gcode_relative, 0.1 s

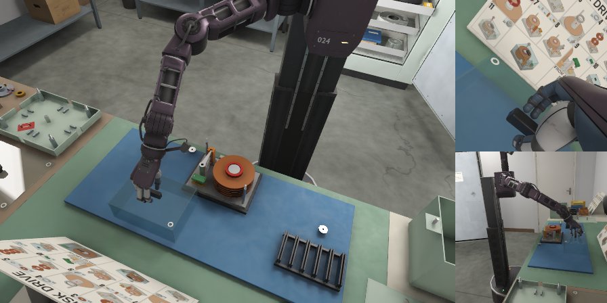R 567 -462 107, 0 0 -100, 97 -25 0, 30, tips 13 18 104, 20 61 105, 5 61 105, -8 34 56, -18 32 50. Base. Camera 995 -226 799, -67 -6 -74, -14 99 5

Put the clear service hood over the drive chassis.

G91 G1 X0.0 Y0.0 Z0.0 A0.0 B0.0 C0.0 S21.2
M100 (thumb) -0.1 2.5 0.0
M100 (index) 0.0 -2.5 0.0
M100 (middle) 0.0 -2.5 0.0
